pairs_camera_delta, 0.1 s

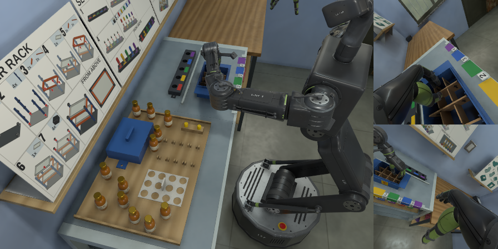R 462 -544 1294, 0 66 75, -88 -36 32, 96, tips 15 -12 123, 21 106 124, 4 106 125, -13 107 122, -28 104 102. L 148 -281 1408, 2 62 78, -24 76 -60, 16, tips 15 -31 124, 24 -62 126, 7 -63 125, -10 -40 63, -21 -39 58. Base. Camera 1778, 0 -66 -75

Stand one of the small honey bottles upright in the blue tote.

R: position x=+0 y=+0 z=+0 | L: position x=-5 y=-20 z=-35 rotation rx=-0.1 ry=-2.3 rz=-2.6 grip=+20 thumb thumb_x=+0 thumb_y=+10 thumb_z=+0 index index_x=+0 index_y=-10 index_z=+0 middle middle_x=+0 middle_y=-10 middle_z=+0 ring ring_x=+0 ring_y=+0 ring_z=+2 little little_x=+0 little_y=+0 little_z=+2 | base forward=+0 left=+0 turn_left=+0.0
